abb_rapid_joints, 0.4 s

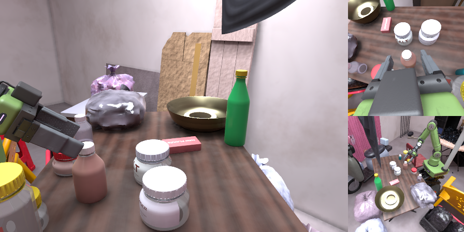R joints 29 21 -13 146 -51 -11 -62, 397 -39 829, 73 31 -62, 39 -92 0, 76. Torso joints 23. Camera 567 -435 1014, 3 94 -34, 100 -3 1
MoveAbsJ [29.4,20.9,-13.0,146.1,-50.8,-11.5,-62.3], vmax, fine, tool0;
g_MoveTo 76.1;
Set_torso [22.6];

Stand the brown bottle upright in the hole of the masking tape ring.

MoveAbsJ [26.7,32.9,-10.2,144.2,-51.6,-22.6,-66.2], vmax, fine, tool0;
g_MoveTo 71.1;
